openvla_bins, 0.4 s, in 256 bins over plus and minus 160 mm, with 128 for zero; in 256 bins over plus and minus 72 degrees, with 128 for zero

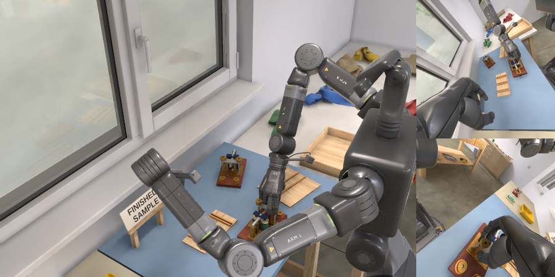R 234 239 1585, 4 84 55, -39 51 -76, 32, tips 14 24 124, 24 70 126, 6 71 126, -10 40 66, -21 39 60. L -86 176 1250, 4 83 55, -25 54 -80, 17, tips 15 -24 124, 15 -69 126, 7 -43 74, -10 -40 66, -21 -40 59. Base. Camera 1167, -4 -84 -54

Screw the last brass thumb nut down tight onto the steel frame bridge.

129 128 127 125 81 97 83 128 128 128 128 128 128 128 127 128 128 128 128 128 128 128 129 128 128 128 128 128 45 128 128 128 128 128 128 128 128 128 128 128 128 128 128 128 128 128 128
